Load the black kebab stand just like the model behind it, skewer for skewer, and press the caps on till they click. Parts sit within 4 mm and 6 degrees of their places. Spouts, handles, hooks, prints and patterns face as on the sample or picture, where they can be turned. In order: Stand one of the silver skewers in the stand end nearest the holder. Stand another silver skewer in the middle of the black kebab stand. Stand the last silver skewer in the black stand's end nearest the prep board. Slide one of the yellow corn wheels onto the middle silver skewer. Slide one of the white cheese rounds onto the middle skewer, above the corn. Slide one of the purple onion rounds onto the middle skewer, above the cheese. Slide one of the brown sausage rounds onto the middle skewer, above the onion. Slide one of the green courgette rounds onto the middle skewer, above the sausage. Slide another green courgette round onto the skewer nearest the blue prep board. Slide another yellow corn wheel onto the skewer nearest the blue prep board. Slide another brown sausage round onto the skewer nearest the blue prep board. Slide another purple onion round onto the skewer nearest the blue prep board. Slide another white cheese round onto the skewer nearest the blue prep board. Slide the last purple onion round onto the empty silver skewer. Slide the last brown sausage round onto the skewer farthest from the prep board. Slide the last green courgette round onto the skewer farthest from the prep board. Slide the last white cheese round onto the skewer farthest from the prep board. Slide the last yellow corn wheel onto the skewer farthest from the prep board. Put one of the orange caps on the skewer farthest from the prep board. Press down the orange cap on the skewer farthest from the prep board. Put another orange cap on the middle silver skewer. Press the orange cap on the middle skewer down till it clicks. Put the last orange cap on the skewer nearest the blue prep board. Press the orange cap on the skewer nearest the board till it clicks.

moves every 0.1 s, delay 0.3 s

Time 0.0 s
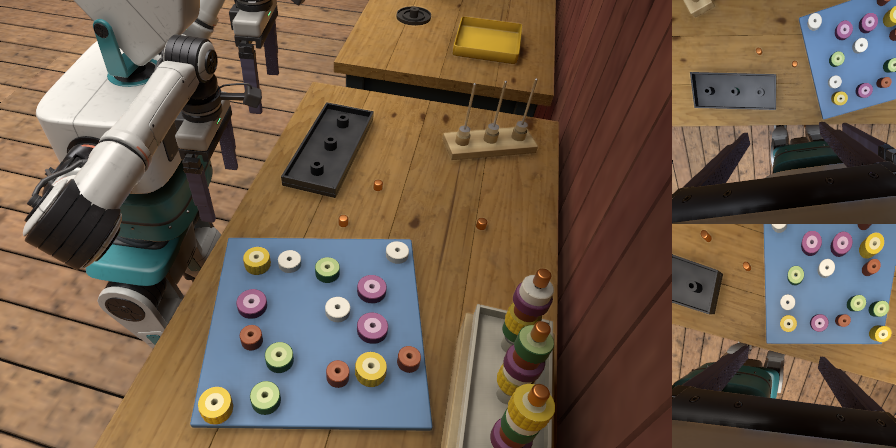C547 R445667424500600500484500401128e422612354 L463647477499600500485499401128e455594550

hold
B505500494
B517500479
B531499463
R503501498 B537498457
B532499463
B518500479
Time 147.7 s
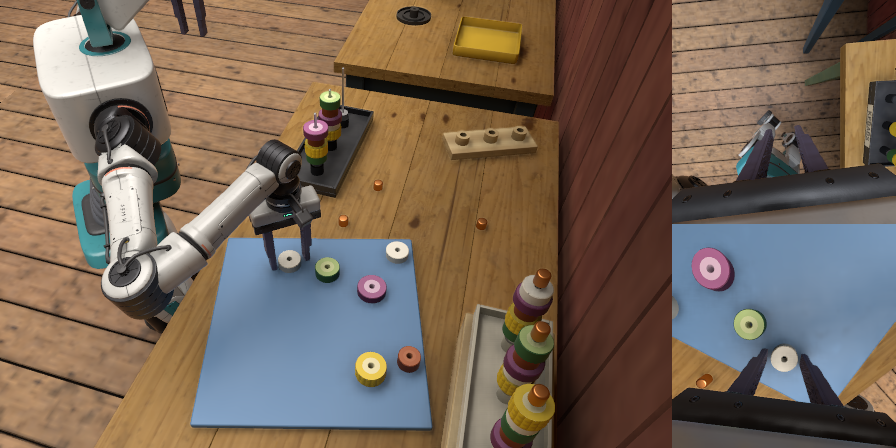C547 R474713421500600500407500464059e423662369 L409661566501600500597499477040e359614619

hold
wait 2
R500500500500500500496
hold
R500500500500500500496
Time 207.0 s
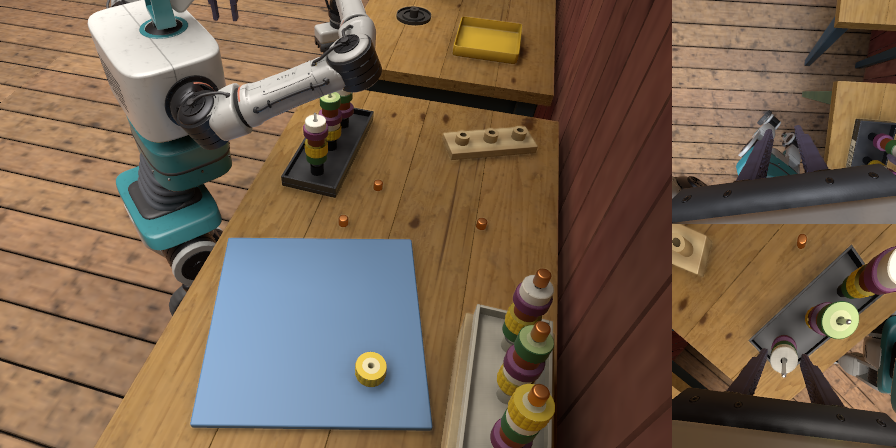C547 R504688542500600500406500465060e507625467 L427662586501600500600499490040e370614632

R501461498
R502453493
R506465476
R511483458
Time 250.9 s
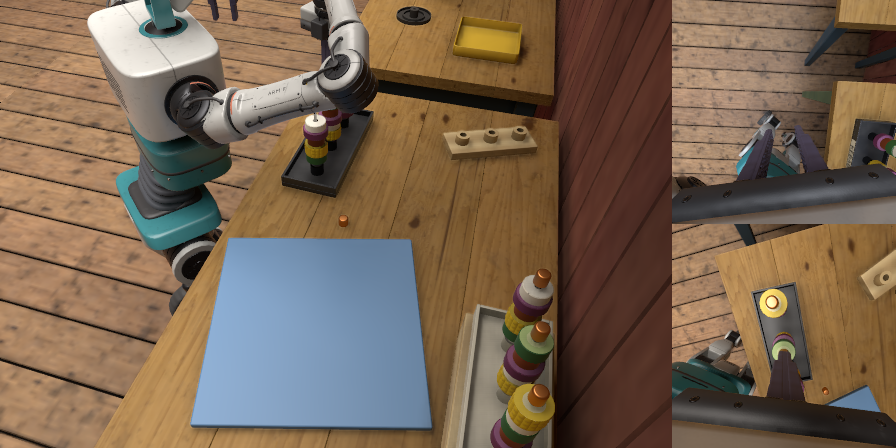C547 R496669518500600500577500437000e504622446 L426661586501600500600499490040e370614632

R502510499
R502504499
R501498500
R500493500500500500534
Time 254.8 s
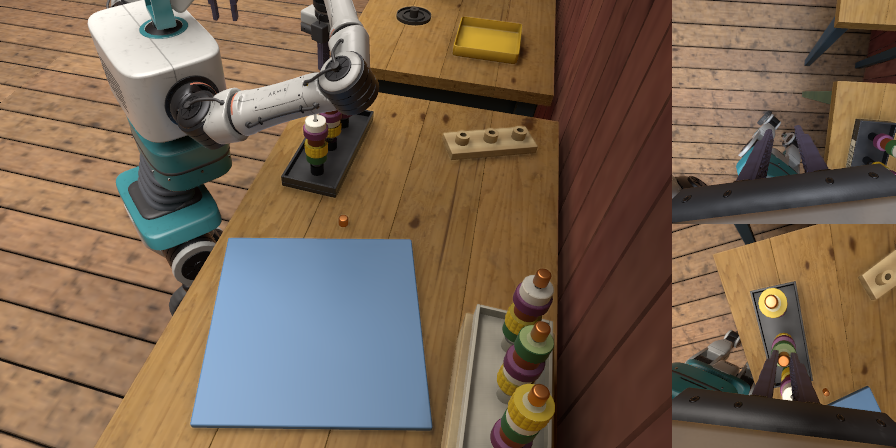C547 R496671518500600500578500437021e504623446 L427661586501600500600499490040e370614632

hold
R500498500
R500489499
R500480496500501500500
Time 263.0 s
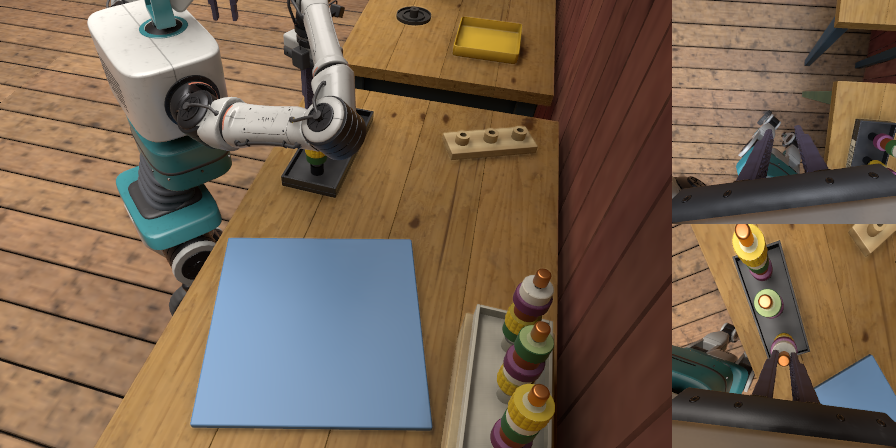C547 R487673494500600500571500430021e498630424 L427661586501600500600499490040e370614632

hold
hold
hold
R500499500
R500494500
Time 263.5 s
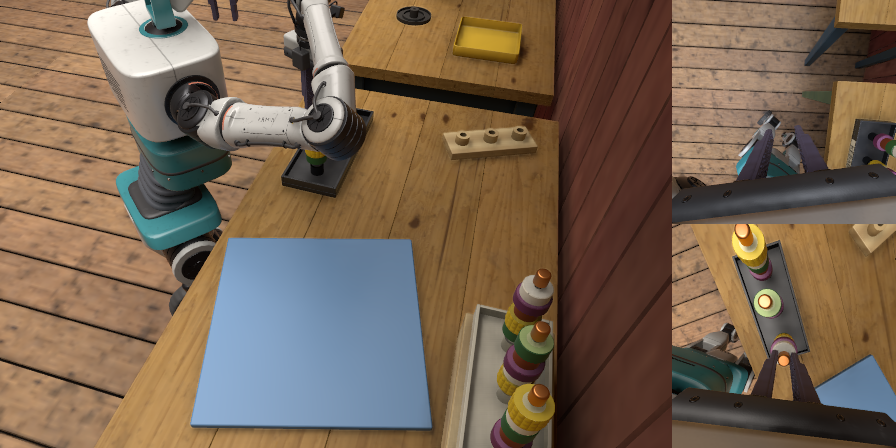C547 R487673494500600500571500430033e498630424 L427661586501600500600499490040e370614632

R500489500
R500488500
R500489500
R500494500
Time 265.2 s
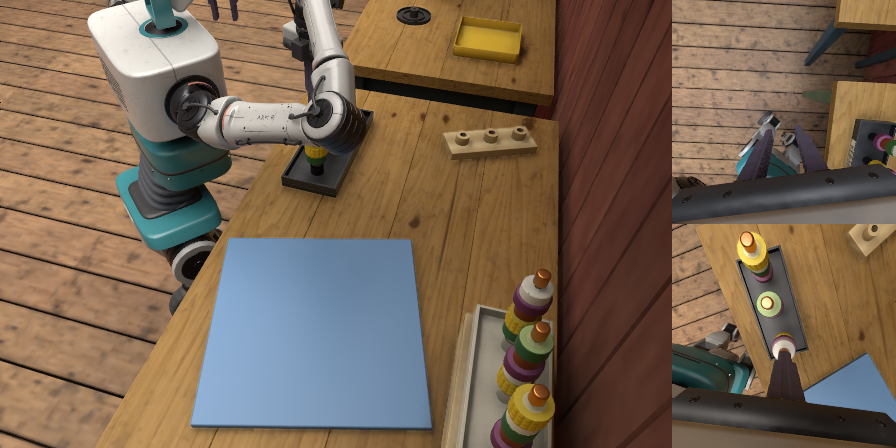C547 R487669494500600500571500430000e498629425 L427662586501600500600499490040e370614632

R501517499
R502513499
R502507499
R501501499
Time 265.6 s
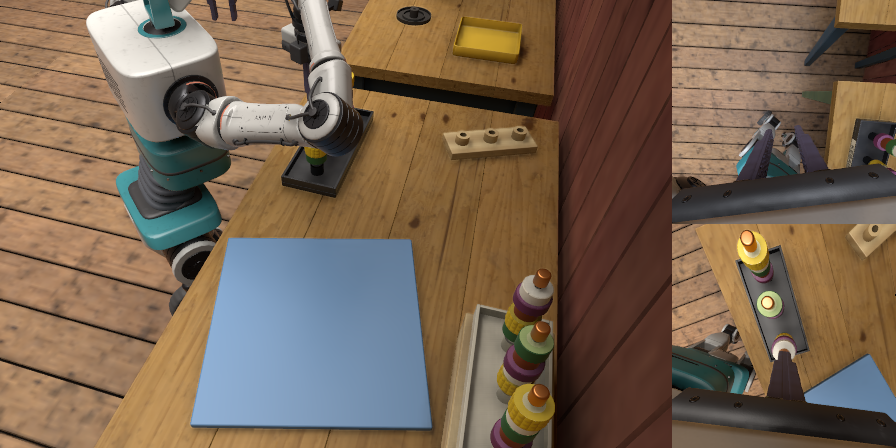C547 R487670494501600501571500430000e497629424 L426661586501600500600499490040e370614632

R500495499
R500493500500500500534
hold
R500498500
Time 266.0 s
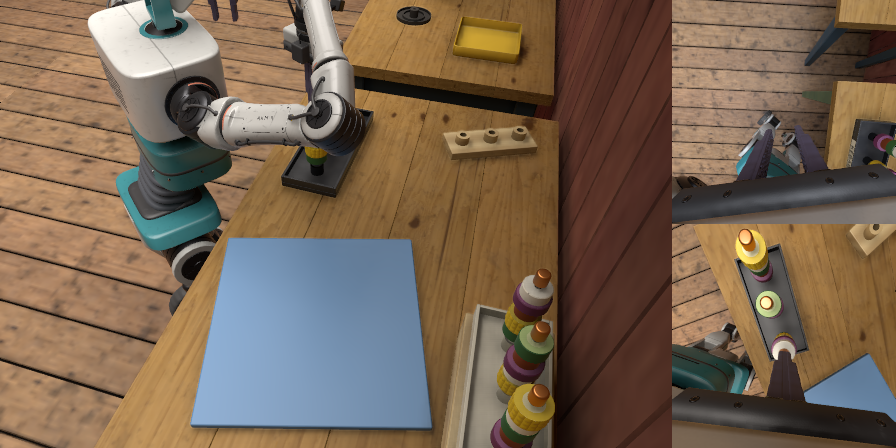C547 R487669494500600500571500430000e497629425 L427662586501600500600499490040e370614632

hold
hold
hold
R500504500
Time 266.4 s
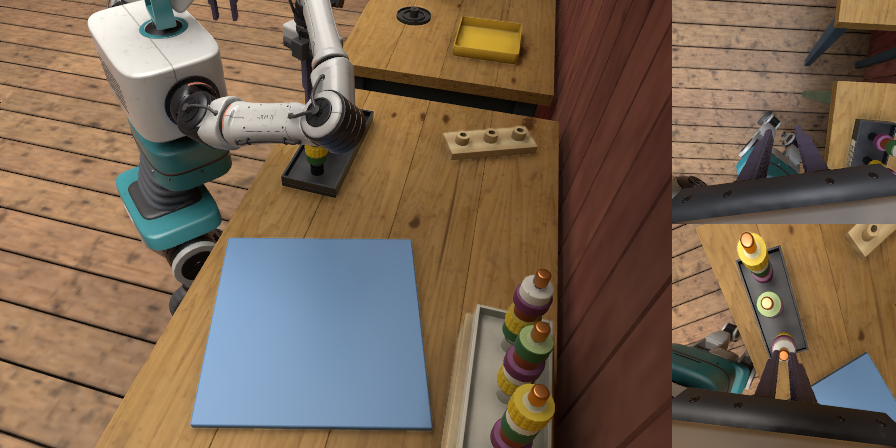C547 R487668494500600500571500430028e497628425 L427661586501600500600499490040e370614632

R500510500
R500513500
R500513500
R500510500
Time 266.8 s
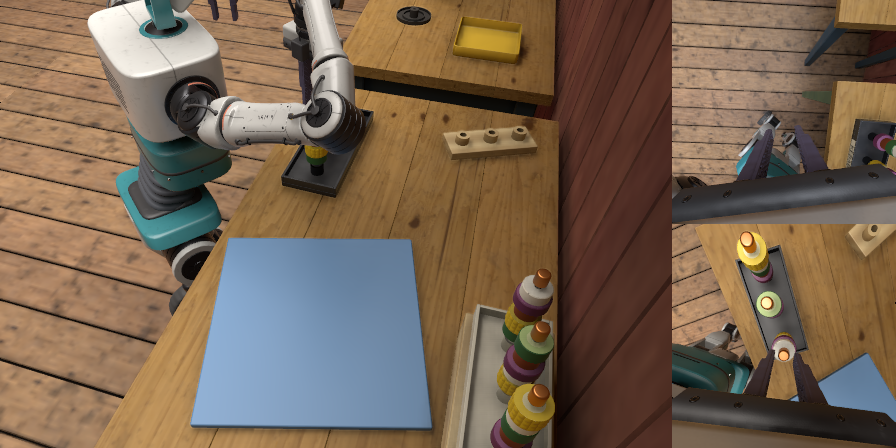C547 R487669494500600500571500430034e497628425 L427661586501600500600499490040e370614632

R500505500
hold
hold
R500500500500500500466
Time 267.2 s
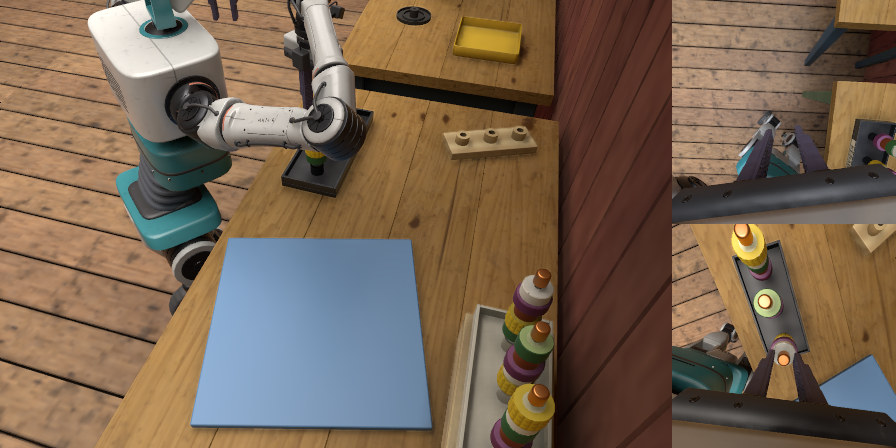C547 R487674494500600500571500430034e498631424 L427661586501600500600499490040e370614632

hold
hold
hold
hold
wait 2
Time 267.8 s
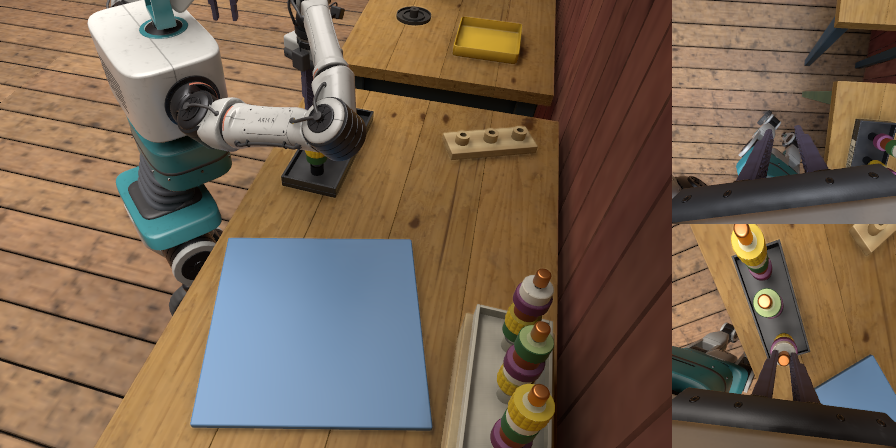C547 R487674494500600500571500430021e498631424 L427661586501600500600499490040e370614632

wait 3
R500496500
R500492500
R500493500
hold
R500498500
hold
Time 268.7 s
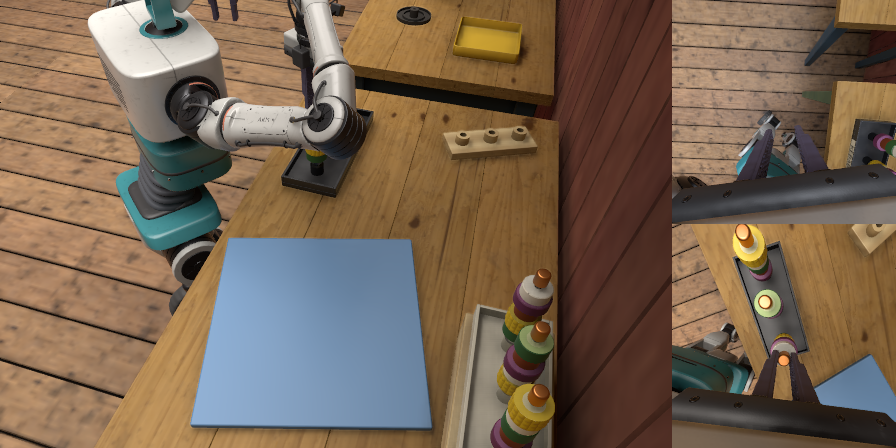C547 R487672494500600500571500430021e498630424 L427661586501600500600499490040e370614632

hold
hold
R500504500e498499497
R500508500500500500515
R500506500
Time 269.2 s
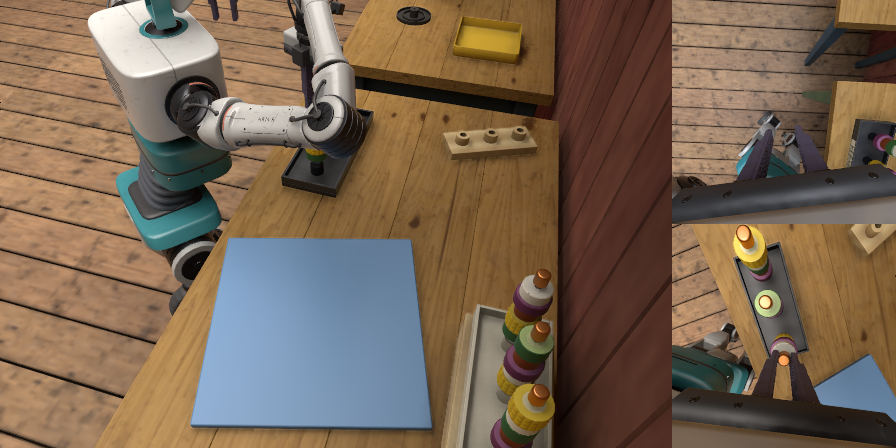C547 R487671494500600500571500430021e498630424 L427661586501600500600499490040e370614632

hold
hold
hold
hold
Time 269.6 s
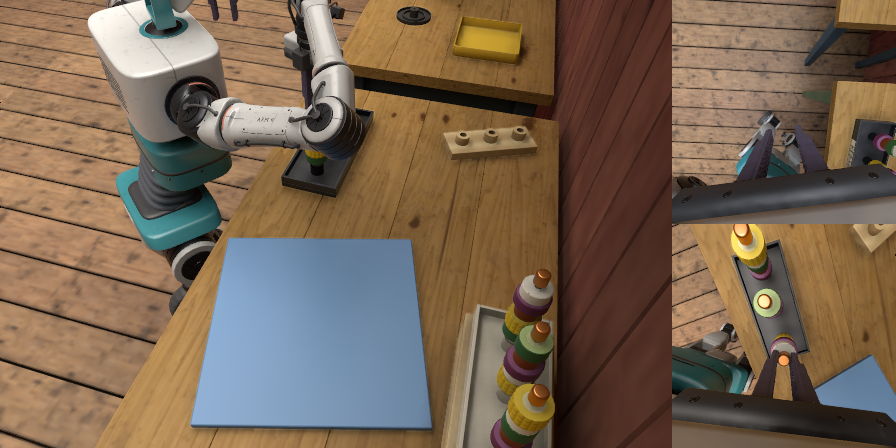C547 R487674494500600500571500430021e497630424 L427661586501600500600499490040e370614632

R500498500
R500489500
R502479499500500500524
R516478492500502500500
R532482484500504500500
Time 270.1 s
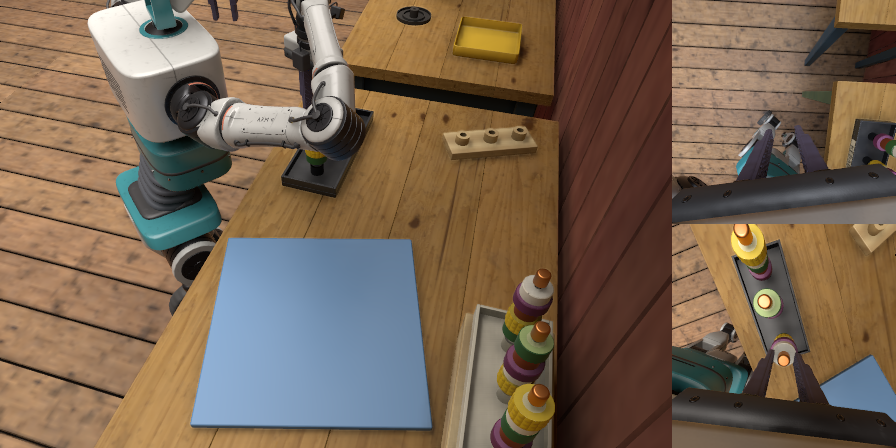C547 R487673494500600500571500430036e497630424 L427662586501600500600499490040e370614632

R543491478500505500500e494508486
R547499476500505500500e491505484
R548503476500505499500e490502485
R547503477500506499500e492501489
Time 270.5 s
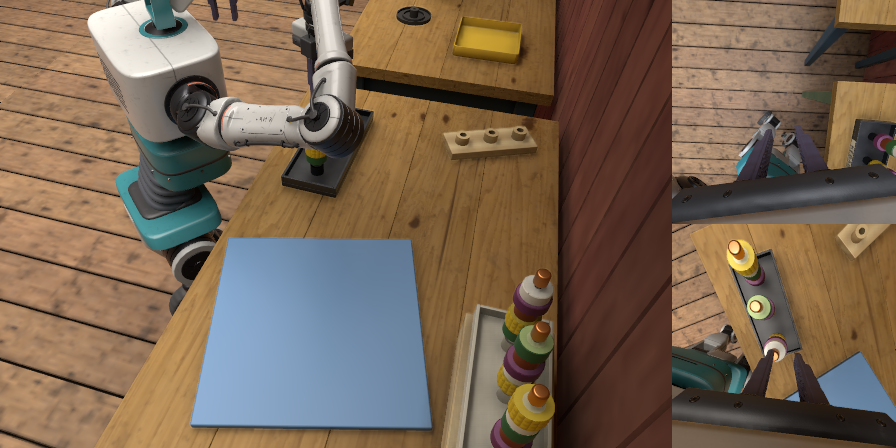C547 R494665491500600500569500428046e497630423 L426662586501600500600499490040e370614632

R538502481499505499500e495500494
R526502487499503499500e498500498
R513501494
hold
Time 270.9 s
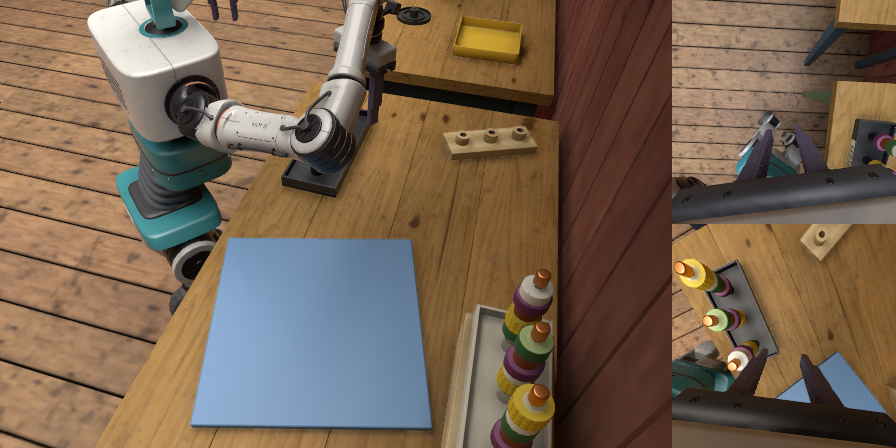C547 R515665480499600501563501423060e493632417 L427661586501600500600499490040e370614632

hold
R500500500
hold
hold
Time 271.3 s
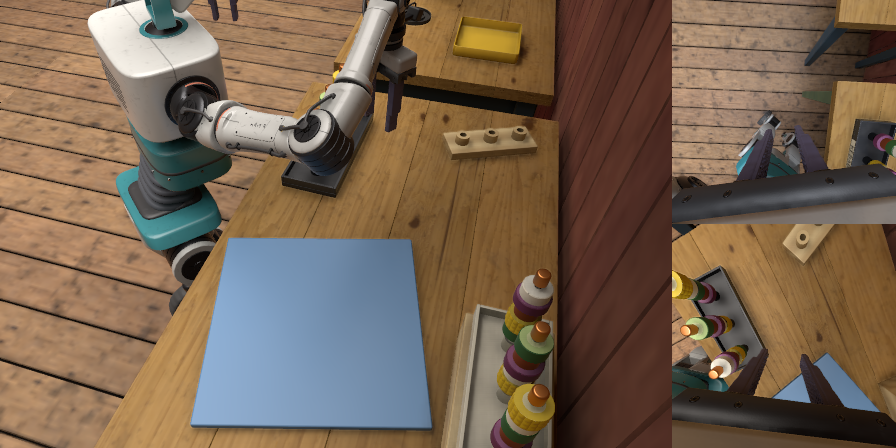C547 R521665477499600500561500421060e493632416 L427661586501600500600499490040e370614632

hold
hold
hold
hold
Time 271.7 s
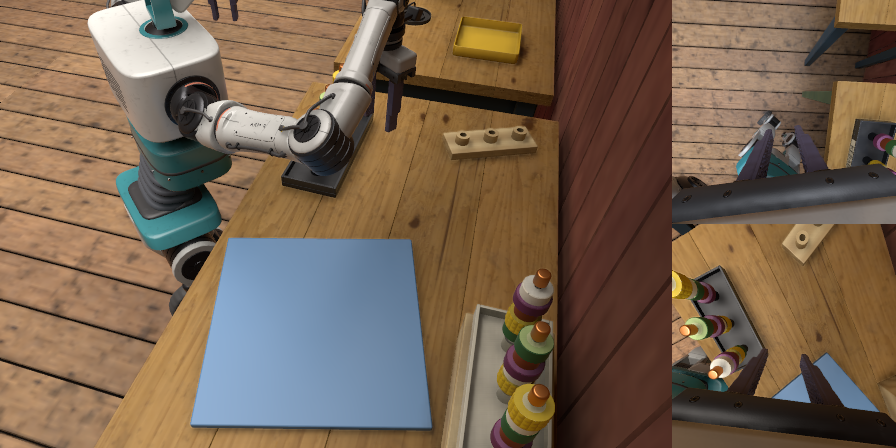C547 R522665477500600500561500421060e493632416 L427661586501600500600499490040e370614632

hold
hold
hold
hold
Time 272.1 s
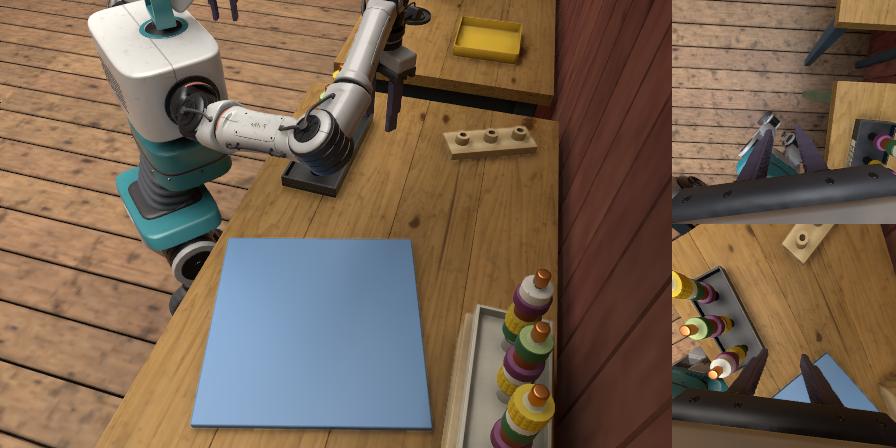C547 R522665477500600500561500421060e493632416 L427661586501600500600499490040e370614632

done
